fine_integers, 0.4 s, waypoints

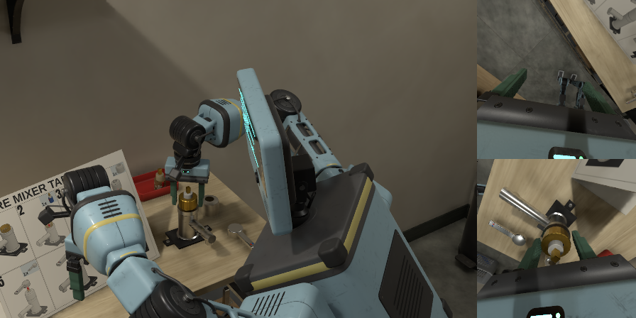R 491 -200 121, 0 0 -100, 97 26 -1, 59. L 484 286 258, 0 0 -100, 0 -100 0, 110. Base. Camera -88 1168 1157, 26 -81 -52, -94 -33 4
49146,-20048,12093,-19125,-24892,68,5925,48374,28623,25773,31416,5,7,11000,0,0,0

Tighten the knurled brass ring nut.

49181,-20046,12036,-5990,-30821,84,5925,48398,28623,25755,31416,4,2,11000,-57,20,-4
